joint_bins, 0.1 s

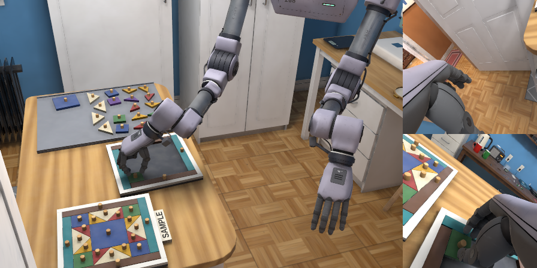R joints 23 3 59 -33 -63 67, 578 -390 46, 2 -3 -100, 54 -84 3, 26, tips 15 25 124, 22 66 126, 5 66 125, -11 40 65, -27 38 58. L joints 19 -12 81 -12 -64 2, 594 186 104, 0 0 -100, -100 0 0, 96, tips 15 12 123, 26 -105 124, 5 -106 125, -16 -106 122, -40 -102 103. Torso joints 716. Base. Camera 1466 193 894, -77 -31 -56, -38 92 1

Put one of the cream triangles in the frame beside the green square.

125 130 134 130 126 128 62 128 128 128 128 128 128 128 128 128 128 128 128 128 128 128 128 128 128 128 128 128 255 128 128 128 128 128 128 128 128 128 128 128 128 128 128 128 128 128 128 128
